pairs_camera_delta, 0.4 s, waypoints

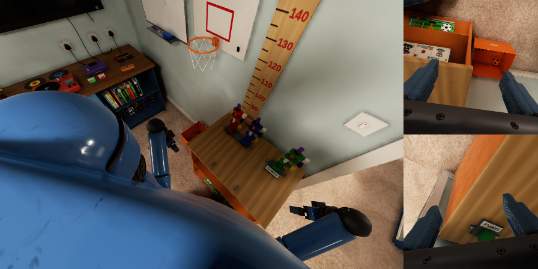R 473 353 629, 2 38 93, -99 -9 5, 94. L -178 59 813, 13 42 90, -65 -65 40, 94. Base. Camera 1593, 0 -53 -85

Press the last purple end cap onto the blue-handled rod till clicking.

done
